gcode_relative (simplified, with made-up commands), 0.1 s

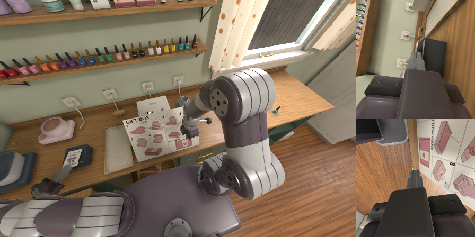R 294 -172 202, 0 0 -100, 100 8 0, 0. L 367 500 96, 78 -63 -6, -7 1 -100, 0. Base. Camera 11 -19 818, 55 -18 -81, -31 -95 0

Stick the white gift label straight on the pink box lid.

T1 G91 G1 X0.0 Y0.0 Z0.0 A0.0 B0.0 C0.0 S0.1
T2 G91 G1 X-0.2 Y-0.2 Z8.9 A0.0 B0.0 C0.0 S0.0
